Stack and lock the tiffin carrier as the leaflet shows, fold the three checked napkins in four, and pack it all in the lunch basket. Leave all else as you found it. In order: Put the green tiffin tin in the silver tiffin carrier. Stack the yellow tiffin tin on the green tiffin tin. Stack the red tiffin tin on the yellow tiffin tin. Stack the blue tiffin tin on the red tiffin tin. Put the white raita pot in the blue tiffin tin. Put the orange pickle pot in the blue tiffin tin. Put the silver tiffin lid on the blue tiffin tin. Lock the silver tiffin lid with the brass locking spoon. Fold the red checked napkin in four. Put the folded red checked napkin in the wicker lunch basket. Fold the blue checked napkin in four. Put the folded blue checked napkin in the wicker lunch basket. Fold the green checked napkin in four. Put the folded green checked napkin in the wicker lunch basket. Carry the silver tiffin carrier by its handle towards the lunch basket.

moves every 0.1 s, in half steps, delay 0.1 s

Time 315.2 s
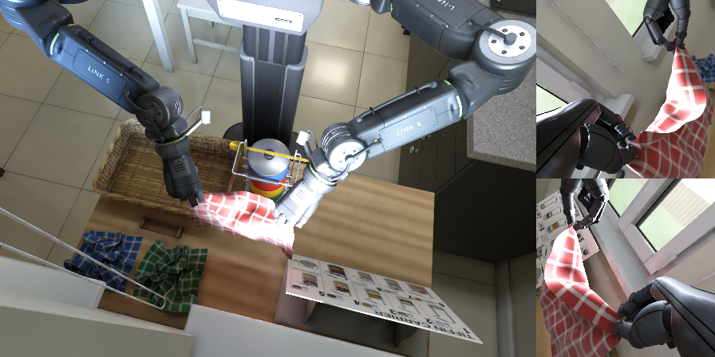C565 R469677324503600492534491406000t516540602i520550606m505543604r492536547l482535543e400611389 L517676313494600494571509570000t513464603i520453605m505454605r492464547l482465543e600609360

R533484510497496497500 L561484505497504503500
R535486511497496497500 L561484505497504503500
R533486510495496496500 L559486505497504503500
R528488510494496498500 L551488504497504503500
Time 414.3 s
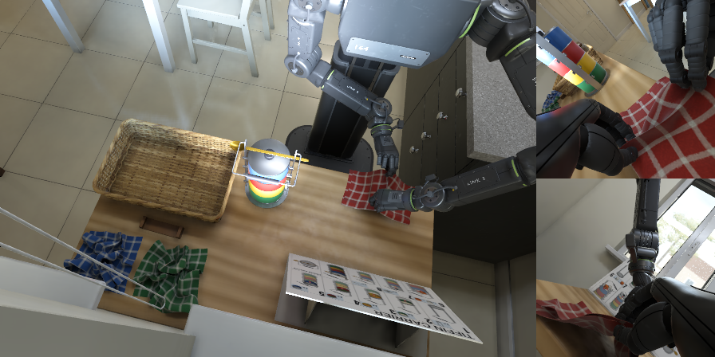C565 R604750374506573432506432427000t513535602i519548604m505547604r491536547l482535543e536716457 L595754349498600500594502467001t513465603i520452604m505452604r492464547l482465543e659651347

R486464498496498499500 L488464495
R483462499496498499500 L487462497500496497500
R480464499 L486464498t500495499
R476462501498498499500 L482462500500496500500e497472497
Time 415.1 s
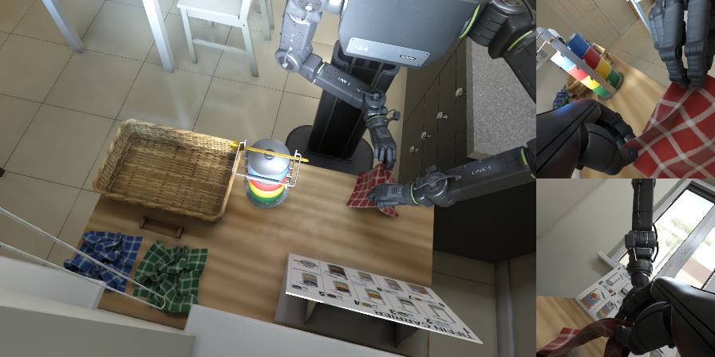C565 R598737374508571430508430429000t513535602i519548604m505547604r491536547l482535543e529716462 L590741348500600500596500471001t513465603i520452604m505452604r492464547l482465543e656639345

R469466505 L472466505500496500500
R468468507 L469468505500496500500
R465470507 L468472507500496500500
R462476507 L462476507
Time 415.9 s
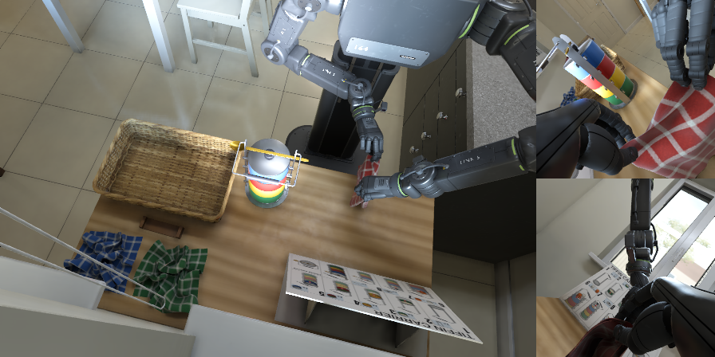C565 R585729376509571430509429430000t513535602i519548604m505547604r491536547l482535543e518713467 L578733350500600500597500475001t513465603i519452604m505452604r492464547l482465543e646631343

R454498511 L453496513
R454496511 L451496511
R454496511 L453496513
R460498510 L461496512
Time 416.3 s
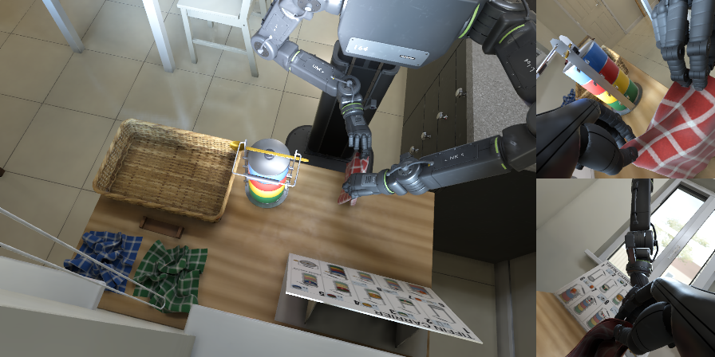C565 R576728378509571430509429430000t513535602i519548604m505547604r491536547l482535543e508709469 L569732352500600500597500475001t513465603i519452604m505452604r492464547l482465543e636630343

R469498508 L471496510
R482498506 L482498506
hold
hold
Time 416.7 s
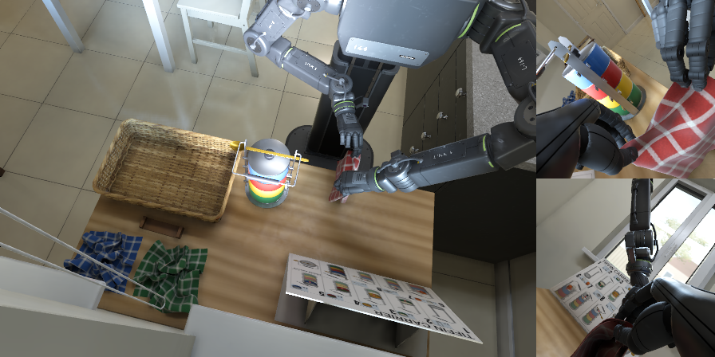C565 R571728379509571430509429430000t513535602i519548604m505547604r491536547l482535543e504707470 L565732353500600500597500475001t513465603i519452604m505452604r492464547l482465543e632630343

R502500501
L502498501
hold
hold
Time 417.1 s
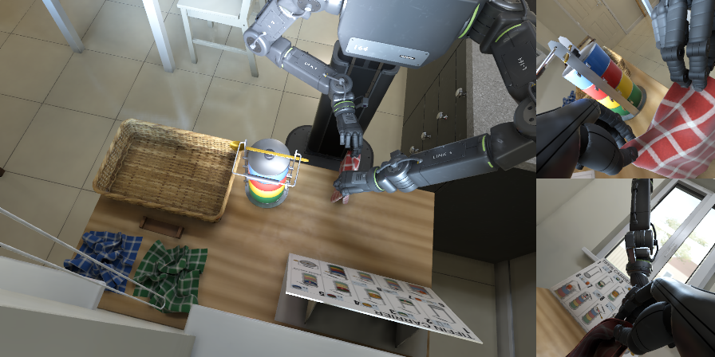C565 R571728379509571430509429430000t513535602i519548604m505547604r491536547l482535543e504707470 L565732353500600500597500475001t513465603i519452604m505452604r492464547l482465543e632630343

L502498501
R503498503 L503498500
hold
hold
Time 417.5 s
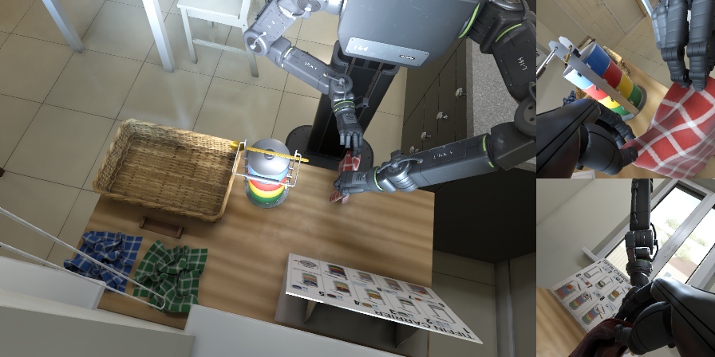C565 R572728379509571430509429430000t513535602i519548604m505547604r491536547l482535543e504707470 L565732353500600500597500475001t513465603i519452604m505452604r492464547l482465543e632630343

hold
hold
hold
hold
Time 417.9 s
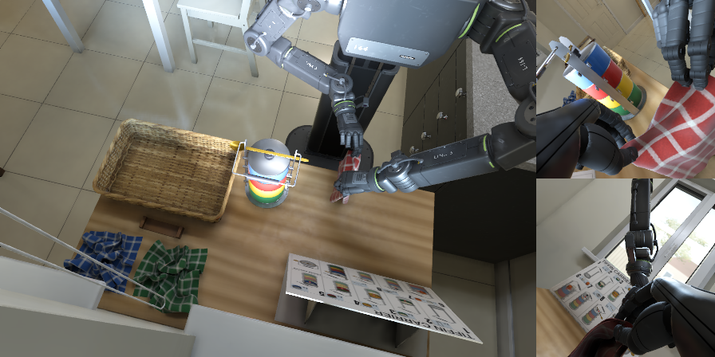C565 R572728379509571430509429430000t513535602i519548604m505547604r491536547l482535543e504707470 L565732352500600500597500475001t513465603i519452604m505452604r492464547l482465543e632630343

hold
hold
hold
hold
R494500498 L494500498
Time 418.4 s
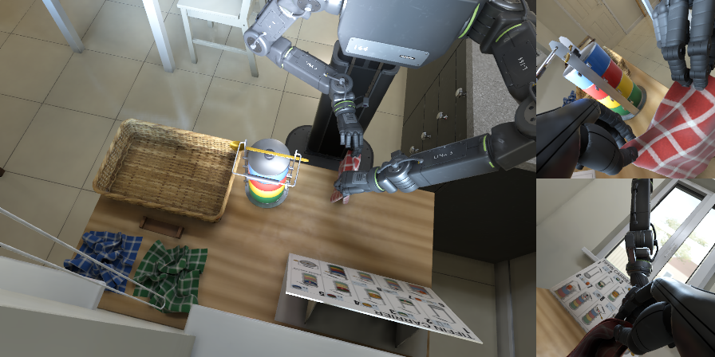C565 R572728379509571430509429430000t513535602i519548604m505547604r491536547l482535543e504707470 L565732352500600500597500475001t513465603i519452604m505452604r492464547l482465543e632630343

R487500494 L487500494
R476502488 L476502488
R467502483 L469502484
R464504480 L466502482
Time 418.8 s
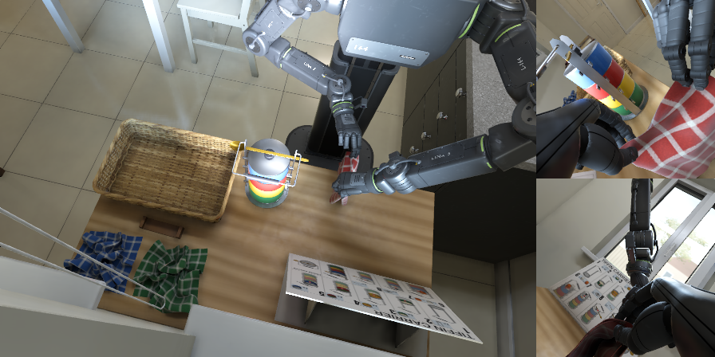C565 R569728377509571430509429430000t513535602i519548604m505547604r491536547l482535543e502707469 L562732351500600500597500475001t513465603i519452604m505452604r492464547l482465543e629631343

R464504480 L464504480
R472510484 L472510484
R482516490 L482516490
R498522493 L497520495
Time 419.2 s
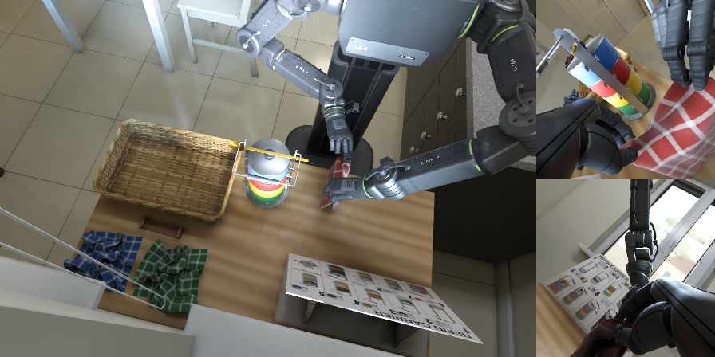C565 R564729374509571430509429430000t513535602i519548604m505547604r491536547l482535543e498706468 L557733348500600500597500475001t513465603i519452604m505452604r492464547l482465543e626633343

R511522496 L511522496
R522518495 L522518495
R531512495 L532512493
R536508494 L536508494
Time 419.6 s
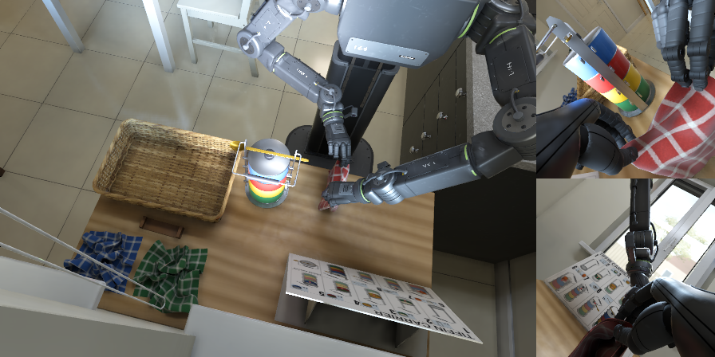C565 R564733373509571430509429430000t513535602i519548604m505547604r491536547l482535543e500707467 L557737347500600500597500475001t513465603i519452604m505452604r492464547l482465543e626636342

R539506494 L539506494
R539506494 L539506494
R538506493 L538506493
R536506494 L536506494
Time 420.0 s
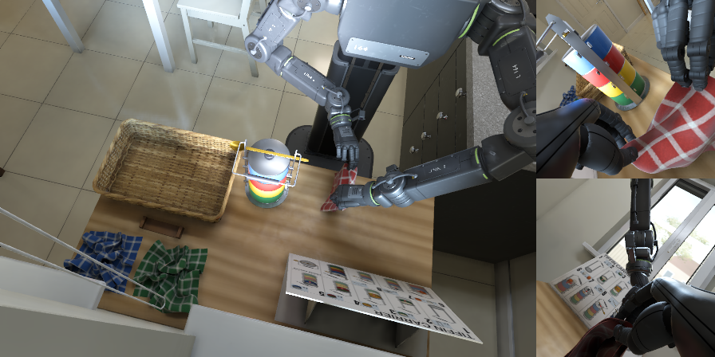C565 R571734371508571430509429430000t513535602i519548604m505547604r491536547l482535543e506710465 L564738345500600500597500475001t513465603i519452604m505452604r492464547l482465543e632637342

R536506494 L538506493
R536510494500498503500 L536508494
R538512493502498504500 L535512493500500503500
R538514493502498510500 L535514493502500507500
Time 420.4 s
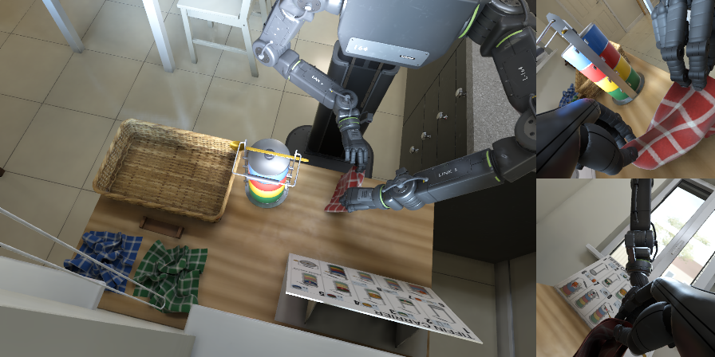C565 R577736370508571430509429430000t513535602i519548604m505547604r491536547l482535543e512712464 L570740344500600500597500475001t513465603i519452604m505452604r492464547l482465543e638639342

R534516494502500513500 L534516494504500511500
R524512497502500510500 L525510495502500510500
hold
hold
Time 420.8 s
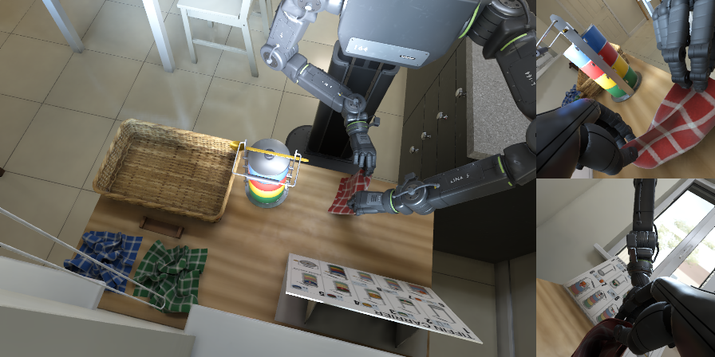C565 R583739368504572431514431429000t513535602i519548604m505547604r491536547l482535543e518714462 L576742342495600502597505475001t513465603i519452604m505452604r492464547l482465543e647644343

hold
hold
hold
hold
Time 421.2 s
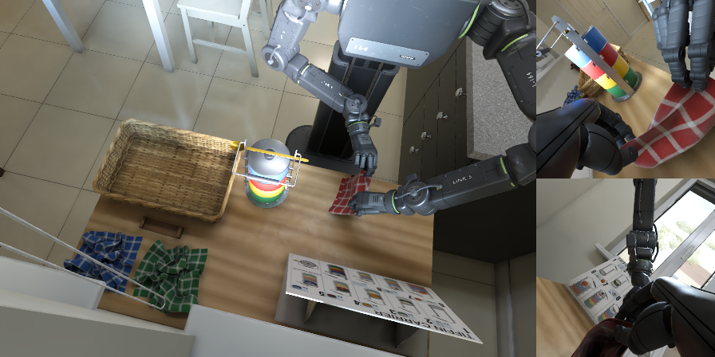C565 R583739368504572431514431429000t513535602i519548604m505547604r491536547l482535543e518714462 L576742342494600502597506475001t513465603i519452604m505452604r492464547l482465543e648645343

hold
Re487502481
Re471504460
Re458504441
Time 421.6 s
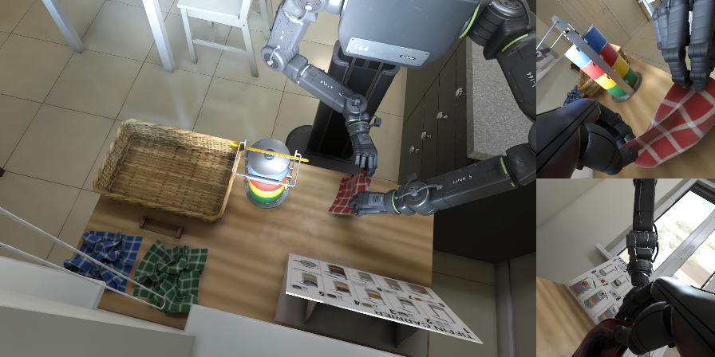C565 R583739368504572431514431429000t513535602i519548604m505547604r491536547l482535543e518714461 L576742342494600502597506475001t513465603i519452604m505452604r492464547l482465543e648645343

Re457502433 L502500501
R508506499502500507500 L508506499500500506500
R521516497504498514500e508506462 L520514498504500511500
R532522496506498518500e529508475 L529520496504500517500
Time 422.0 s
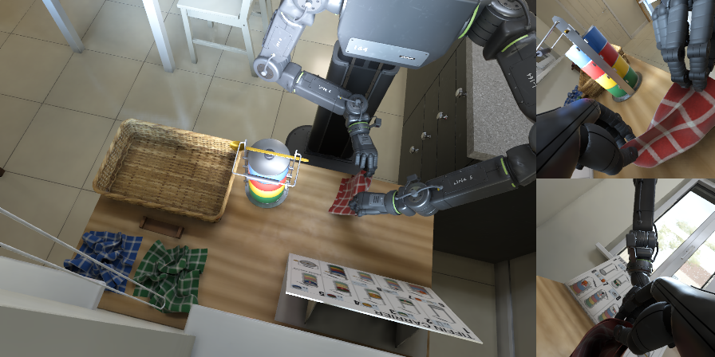C565 R584740368502573431516432428000t513535602i519548604m505547604r491536547l482535543e513715450 L577743342491600503596509475001t513465603i519452604m505452604r492464547l482465543e651648344

R535524496504498519500 L534522494504500517500
R536524494506498521500 L534522494503500518500
R534526494506500521500 L534522494504500517500
R532526493506500521500e539508475 L532524493504500517500
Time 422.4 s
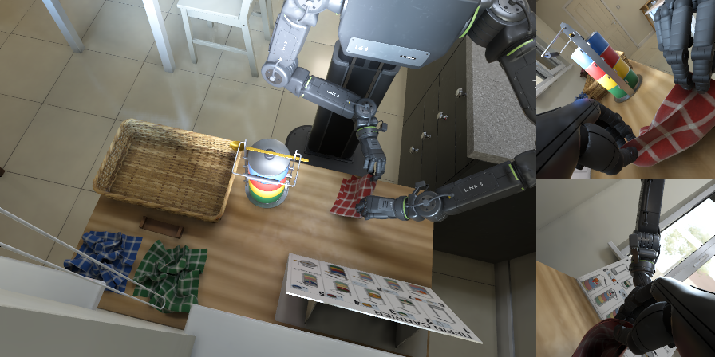C565 R589744367494574433524436427000t513535602i519548604m505547604r491536547l482535543e518716448 L582747341482598505595518475001t513465603i519452604m505452604r492464547l482465543e659655347

R534526494506498521500e537506471 L532524493504498517500
R534524494506498521500 L531524495503498518500
R534524494506498521500 L532524496504500519500
R529524496504498519500 L529522496504500517500
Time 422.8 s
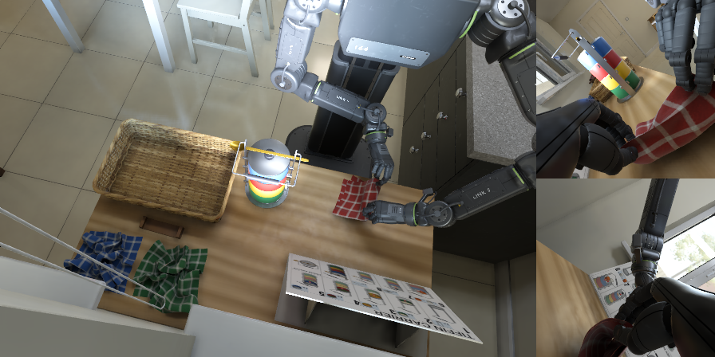C565 R595749366485575436532442425000t513535602i519548604m505547604r491536547l482535543e525718444 L587751340472596507593529476001t513465603i519452604m505452604r492464547l482465543e666664353

R527522496504498519500 L527520496504500517500
R524522497504498517500 L522520495504500517500
R524520497504500517500 L521520497504500517500
R524520497504500517500 L521520497503500515500
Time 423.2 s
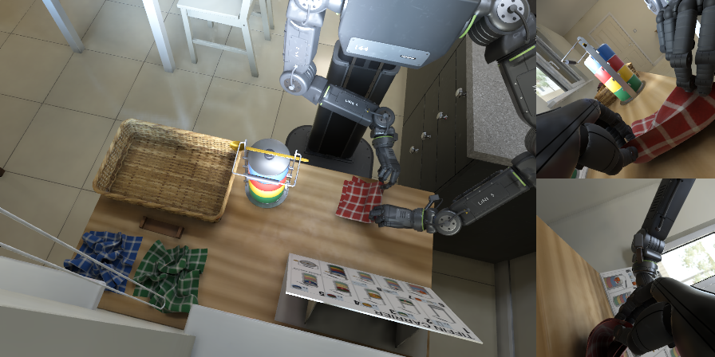C565 R600753365477574438539448424000t513535602i519548604m505547604r491536547l482535543e532718441 L592755339462592510589539476001t513465603i519452604m505452604r492464547l482465543e670671358

R521520497504500517500 L521518497503498515500
R521522497506498515500e531498479 L520518498503500515500
R521522497506498515500e530496473 L520518498506500515500
R521522497504498517500e530496470 L518520497504500514500
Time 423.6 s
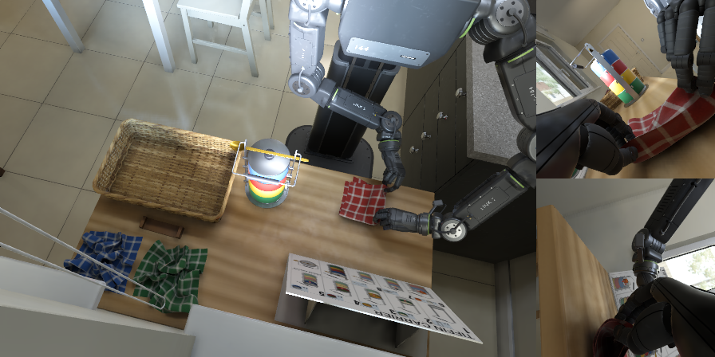C565 R604757364469573439544455423000t513535602i519548604m505547604r491536547l482535543e538718439 L595758338454588512585548477001t513465603i519452604m505452604r492464547l482465543e670677361

R521520497504500517500e533494470 L518520497504500514500
R520518498504500514500 L517516499502500513500
R514514499504500511500 L514512499502500513500
R508508499
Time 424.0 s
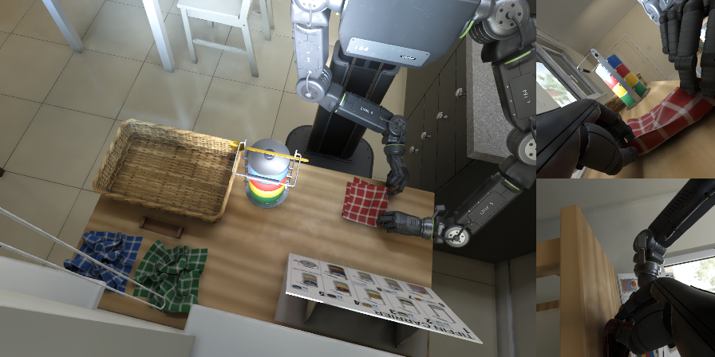C565 R607760363462571441548461422000t513535602i519548604m505547604r491536547l482535543e543717434 L598761337446583514580556479001t513465603i519452604m505452604r492464547l482465543e667682363

R504502501502498504500
hold
hold
hold
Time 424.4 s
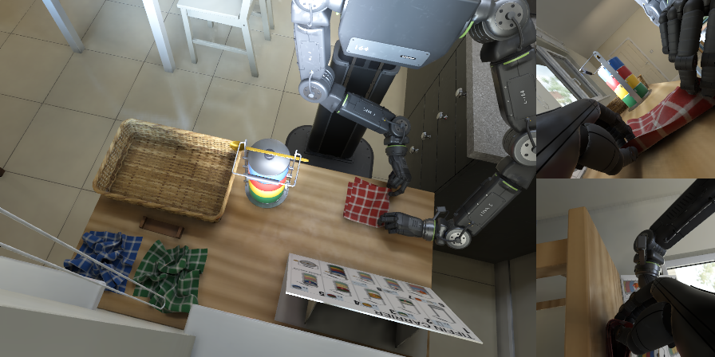C565 R608761363461571441550463422000t513535602i519548604m505547604r491536547l482535543e545716433 L599762337444582515579558479001t513465603i519452604m505452604r492464547l482465543e666684364

hold
hold
R496500502 L497500503
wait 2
R499498502
L499498502
hold
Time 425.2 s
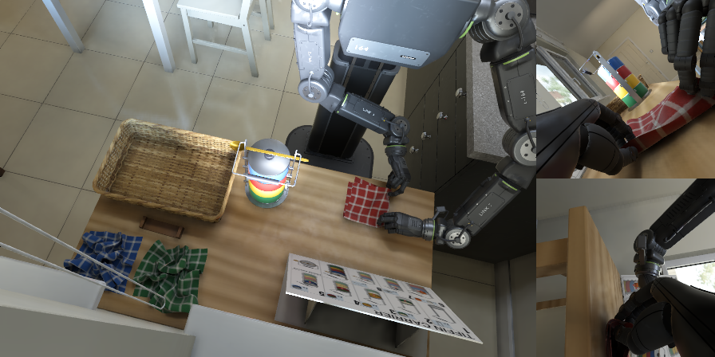C565 R608761363461571441550463422000t513535602i519548604m505547604r491536547l482535543e545716433 L599762337444582515579558479001t513465603i519452604m505452604r492464547l482465543e666684364

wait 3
R500498500t500502500i500499500 L497498503
Rm500499500r500500501 L497496503m500503499
R501496498t499500500m500501500l500499501 Lt500497499i500502500m500502500r500500501l500500501
Rt499496501i500501500m500502501r501497503l500500503e500498487 L497496503t500503500i500499500m500499500l500500503
R501498498t499490501i500506500m500506501r500498506l501498506 L496496502t499509502i500496501m500495501r500503505l500501504
Rt500494501i501503501m500503501r500499504l500499503 L496496502t499507502i500497501m501497501r500502506l501502505
